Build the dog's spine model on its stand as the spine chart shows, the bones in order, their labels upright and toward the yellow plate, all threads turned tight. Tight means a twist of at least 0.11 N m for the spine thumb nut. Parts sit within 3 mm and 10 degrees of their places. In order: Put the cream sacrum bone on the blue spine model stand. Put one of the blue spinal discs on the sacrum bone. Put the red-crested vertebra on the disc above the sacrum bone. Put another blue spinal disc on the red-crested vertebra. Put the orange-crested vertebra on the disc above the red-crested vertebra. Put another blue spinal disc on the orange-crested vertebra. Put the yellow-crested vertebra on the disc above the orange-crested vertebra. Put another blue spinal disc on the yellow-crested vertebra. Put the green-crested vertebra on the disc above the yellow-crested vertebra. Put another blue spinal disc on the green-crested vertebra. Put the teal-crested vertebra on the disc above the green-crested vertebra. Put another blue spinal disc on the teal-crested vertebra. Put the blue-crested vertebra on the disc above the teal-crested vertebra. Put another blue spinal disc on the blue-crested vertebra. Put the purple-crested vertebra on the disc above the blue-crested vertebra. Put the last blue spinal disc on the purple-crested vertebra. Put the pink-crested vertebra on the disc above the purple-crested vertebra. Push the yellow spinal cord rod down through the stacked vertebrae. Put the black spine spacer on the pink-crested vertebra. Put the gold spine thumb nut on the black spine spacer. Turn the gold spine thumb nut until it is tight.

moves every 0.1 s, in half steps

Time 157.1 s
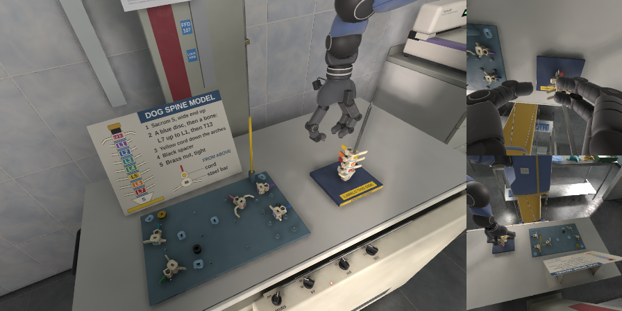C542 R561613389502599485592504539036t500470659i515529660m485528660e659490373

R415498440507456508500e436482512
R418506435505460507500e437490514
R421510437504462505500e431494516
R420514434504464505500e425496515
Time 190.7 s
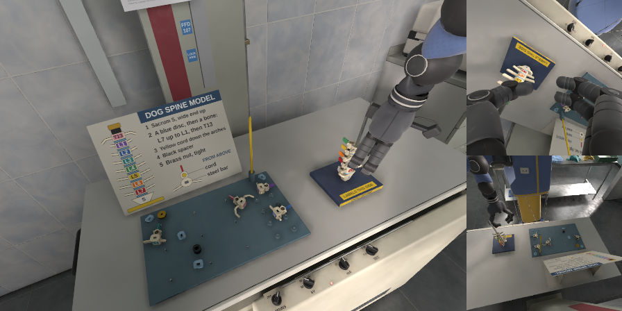C542 R571611359489599513439503421037t500469659i515529660m485529660e686501364

R409506446497474494500e381460547
R407508454496474495500e380464540
R403508463498476496500e380474537
R400508470498476496500e379484535
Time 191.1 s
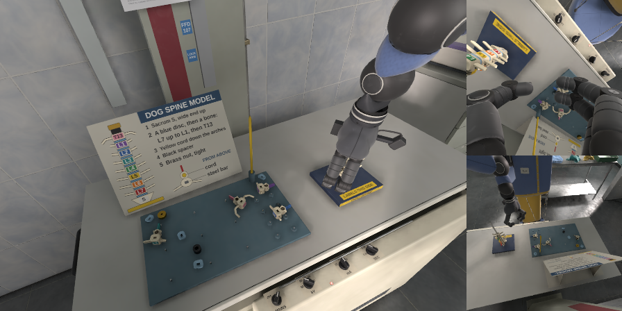C542 R551613350492599509454505411037t500469659i515529660m485529660e657491374

R398510477498476496500e382492529
R395512482499476497500e385496524
R395514486499478497500e388502519
R397512492499480497500e393506515
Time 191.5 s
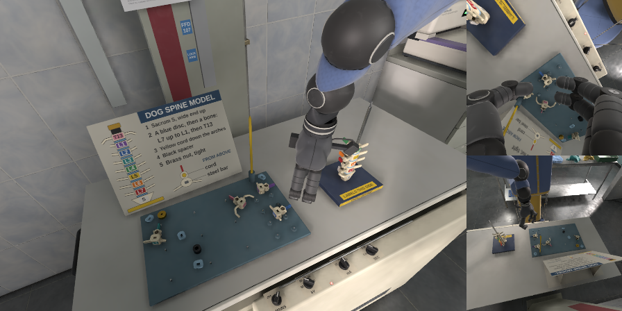C542 R529616347495600507470505405037t500469659i515529660m485529660e628488379

R397514494498480499500e399510512
R396514496498482499500e401514508
R396518496498482499500e401516504
R398518497498484499500e404516498
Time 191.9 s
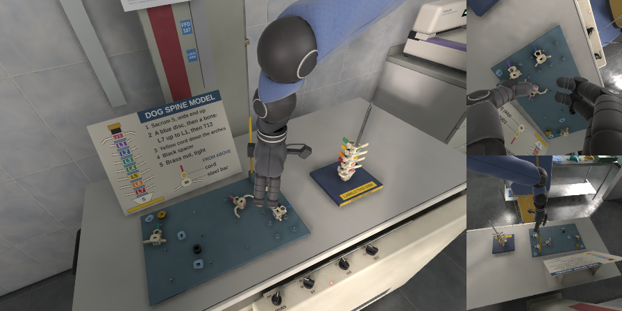C542 R507620347496600504483504401037t500469659i515529660m485529660e605490380

R400518498500484500500e406526499
R398520497500486500500e408540503
R400522494500486500500
R399524491500486500500
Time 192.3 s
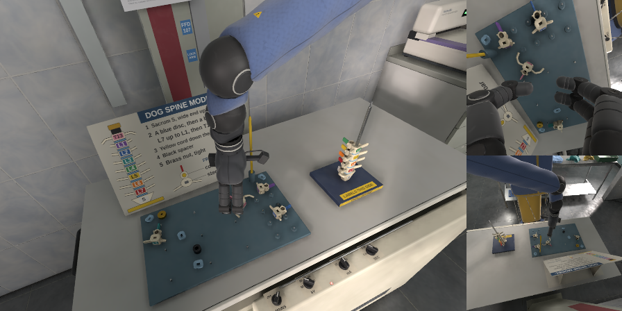C542 R485625346497600503494503400037t500469659i515529660m485529660e583496380

R400524486500488500500
R401526483500488500500e404528478
R403530477500488500500e405526473
R406532472500488500500e407528470
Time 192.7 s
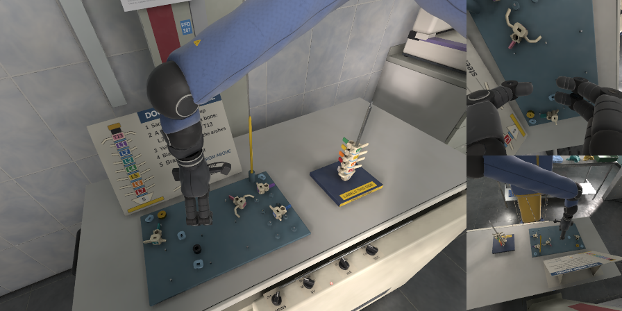C542 R464632342499600501504501400037t500469659i515529660m485529660e562501375

R411534466500486500500e409534469
R418536462500486500500e417534469
R434534467500488500500e431532472
R453532473500488500500e450526478
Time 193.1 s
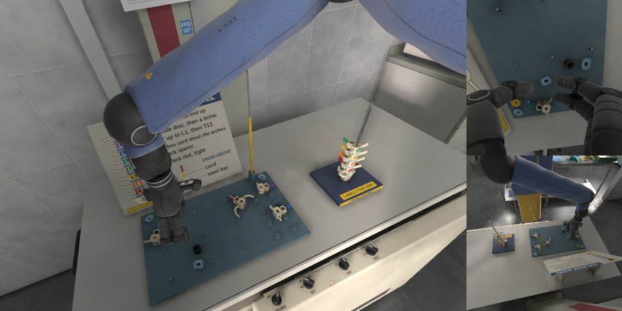C542 R448640335500600500513500401037t500469659i515529660m485529660e544507368

R474526481499490502500
R488520489499492502500
R498510496
hold
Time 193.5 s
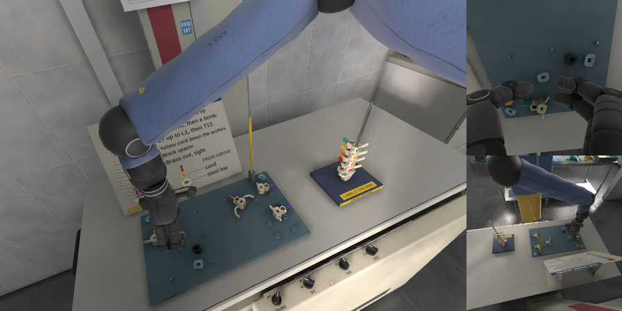C542 R446643334500600500518500402037t500469659i515529660m485529660e540510366

hold
R498510499500504500500
R498522499501506498500
R498530499
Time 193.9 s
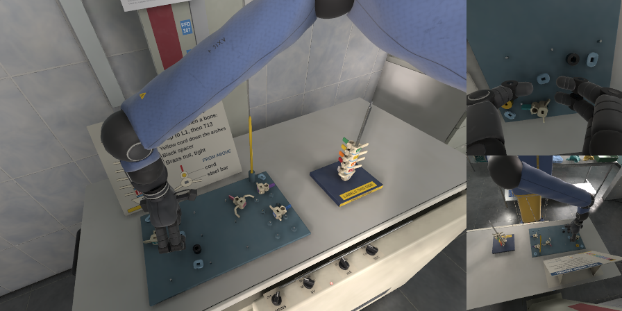C542 R446647334500600500515500401037t500469659i515529660m485529660e539512366

R498528499
R501524498
R502520497
R500514496
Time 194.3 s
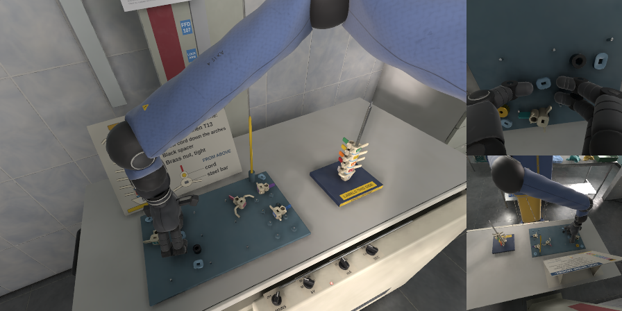C542 R446652334500600500515500401037t500469659i515529660m485529660e538516367

R499508497
hold
hold
Rt500507500i500496500m500495500
hold
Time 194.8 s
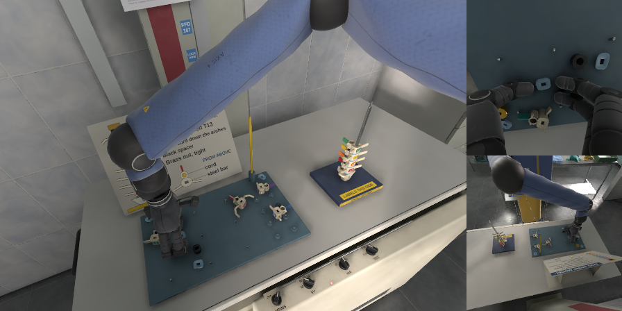C542 R446652334500600500515500401032t500472659i515528660m485527660e537517367

R501498498i500495500
Ri500496500m500496500
R499498497i500496500m500496500
Rt500502500i500496500m500496500
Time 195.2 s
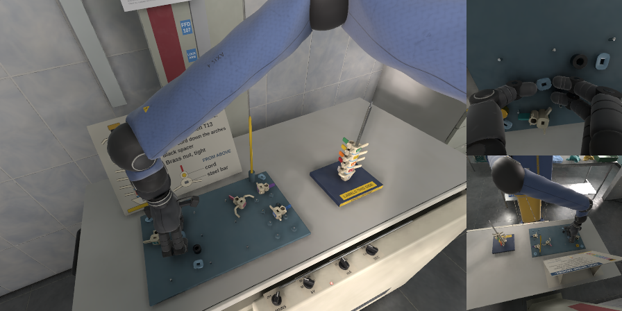C542 R446652334500600500515500401024t500476659i515523660m485523660e537517367

Rt500503500i500496501m500496501
Rt500503500i500496501m500496501
Rt500503500i500495500m500495500
Rt500499500i500499500m500495500
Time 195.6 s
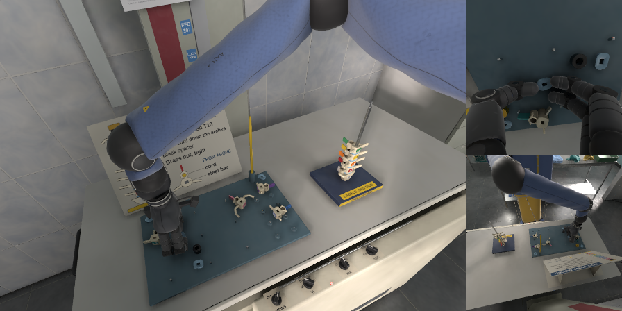C542 R446652334500600500515500401017t500479659i515519661m485517660e537517367

Rm500495500
Rm500495500
Rm500495500
Rm500495500
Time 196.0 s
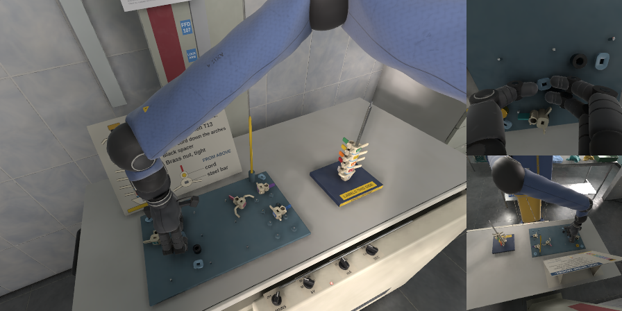C542 R446652334500600500515500401015t500478659i515519660m485512660e537517367

Rm500495500
Rt500503499i500498499m500499499
R501496498t500505499i500496499m500499499
R501490498t500507498i500495498m500498498
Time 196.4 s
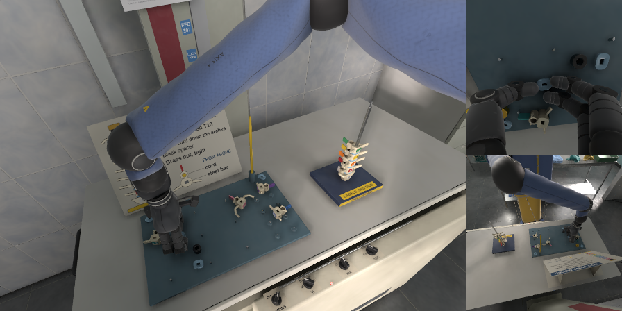C542 R446652334500600500515500401012t500479659i515519661m485509659e537517367

R499482497i500494498
R499474497t500506497i500493497m500497499
R499468497
R499466497m500499500e505478496
